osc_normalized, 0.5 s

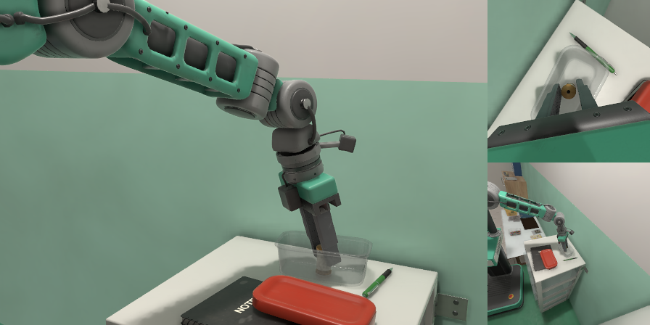R 135 668 39, 16 26 -95, 85 -52 0, 32. Camera 534 -68 364, -60 77 -20, 79 61 0

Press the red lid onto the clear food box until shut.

[-0.004, -0.008, 0.235, -0.087, 0.076, -0.188, 0.42]
